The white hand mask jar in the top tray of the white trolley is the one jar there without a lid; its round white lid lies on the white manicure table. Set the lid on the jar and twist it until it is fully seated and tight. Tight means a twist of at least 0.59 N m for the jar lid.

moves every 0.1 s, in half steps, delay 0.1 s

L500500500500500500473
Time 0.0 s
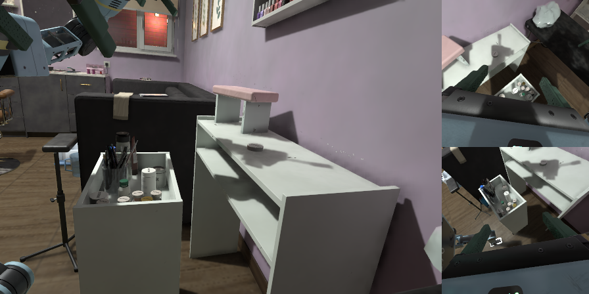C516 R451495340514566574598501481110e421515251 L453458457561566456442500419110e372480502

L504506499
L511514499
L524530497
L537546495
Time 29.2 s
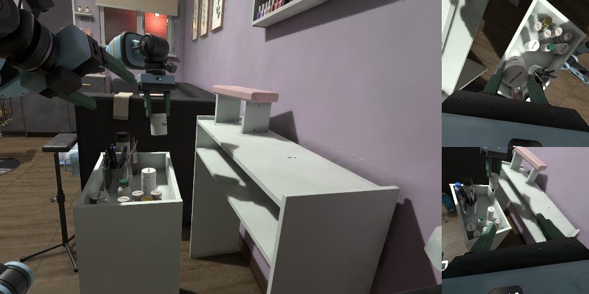C516 R451512377540544581583445489085e424534269 L452541463509599486425498434050e379499504

L499574510512422516500
Re500500500 L501584504512428514500e525504495
L502596501510442509500
L501608498506458506500
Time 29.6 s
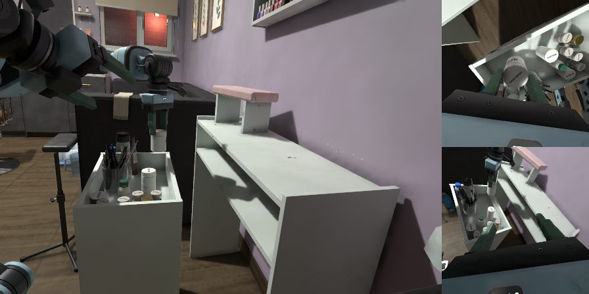C516 R451512377540544581583445489085e424534269 L452555465502600496465497406050e382498503

L501604498504478501500
L499594498
L498574499
L500554500
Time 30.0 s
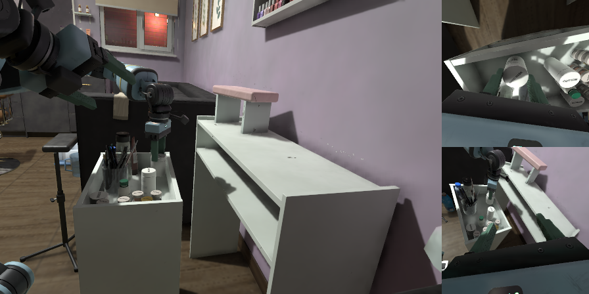C516 R451512377540544581583445489085e424534269 L452577464500600500484500401050e388500502

L500534500
L500520500500500500500
L498510499
hold
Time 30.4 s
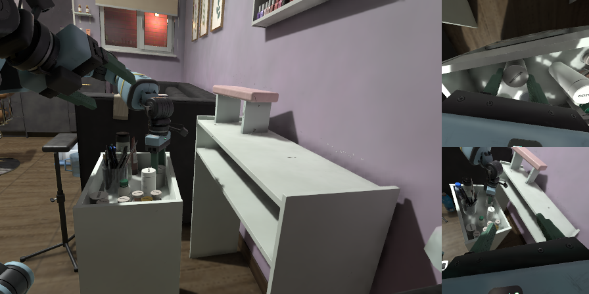C516 R450512377540544581583445489085e424534269 L452586464500600500484500401050e391501501

hold
L500500500500500500500
hold
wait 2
L500500500500500500515
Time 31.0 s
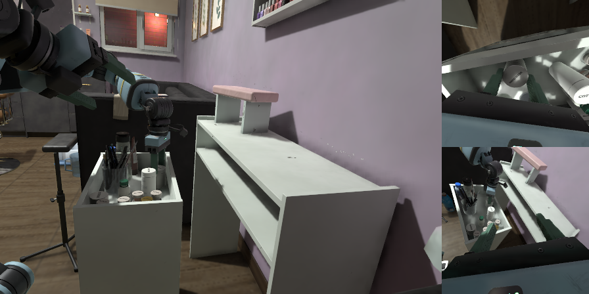C516 R451512377540544581583445489085e424534269 L452586464501600500484500401050e390501501

hold
hold
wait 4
L500492500
L500478500499500502500
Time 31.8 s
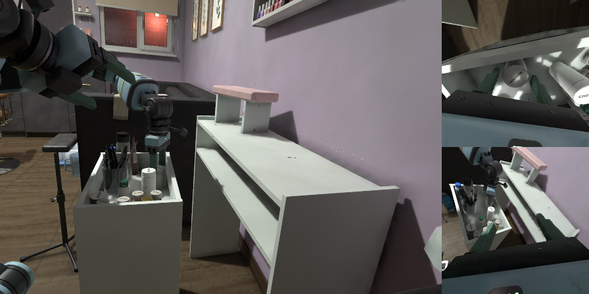C516 R451512377540544581583445489085e424534269 L452586464501600500484500401065e390501501

L500460500
L500442500
L498424499
L499410498501500498500
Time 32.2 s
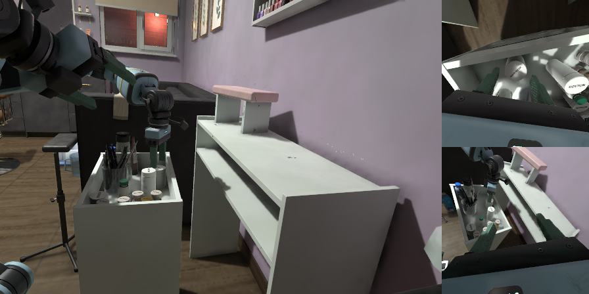C516 R451512377540544581583445489085e424534269 L452578464500600500485500401065e388500502

L496406499505500489500
L494406498511500478500
L492418498515500471500
L493432496516500469500
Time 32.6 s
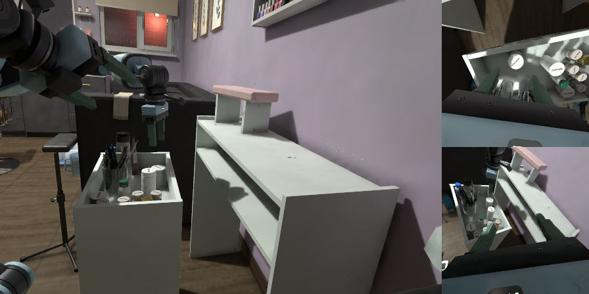C516 R451512377539544581583445489085e424534269 L451558464508600503485505401065e381499503

L495452496511500476500
L496470499507500483500
L498484499505500491500
hold
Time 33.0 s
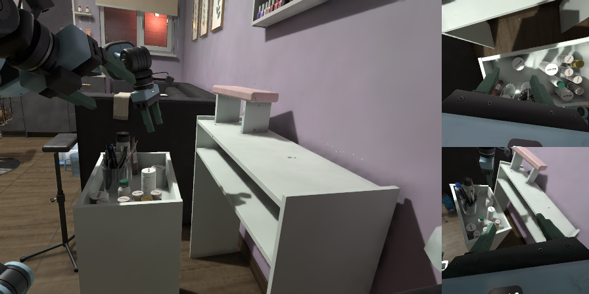C516 R451512377539544581583445489085e424534269 L450547464527596512487516402065e375501505

hold
hold
hold
hold
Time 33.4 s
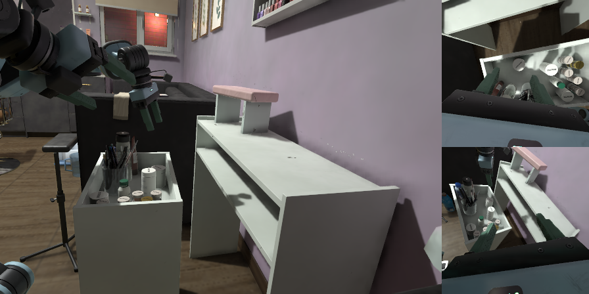C516 R451512377540544581583445489085e424534269 L450546463528595513487517402065e375501505

hold
hold
hold
hold
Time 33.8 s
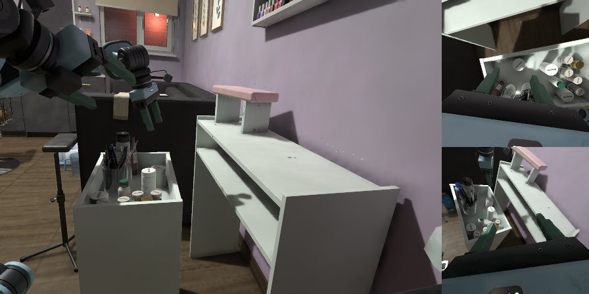C516 R451512377540544581583445489085e424534269 L450546463528595513487517402065e375501505

hold
hold
hold
hold
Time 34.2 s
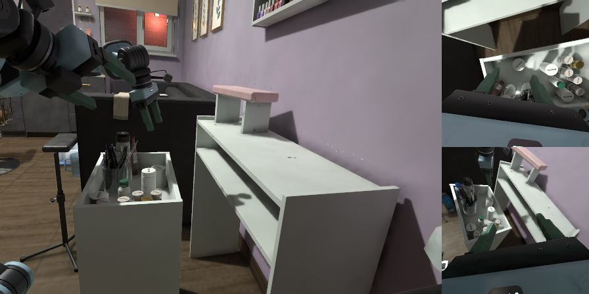C516 R451512377540544581583445489085e424534269 L450546463528595513487517402065e375501505

done
